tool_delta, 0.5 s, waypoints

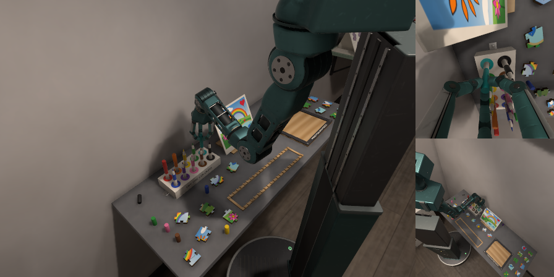R -80 734 896, -14 99 -4, 10 -3 -99, 10, tips 0 -13 152, 13 8 152, -10 6 151. Base. Camera 873, -4 64 77, 100 7 0

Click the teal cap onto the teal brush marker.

R500500501500500500507t500495500i504503500m495502500 B500500500
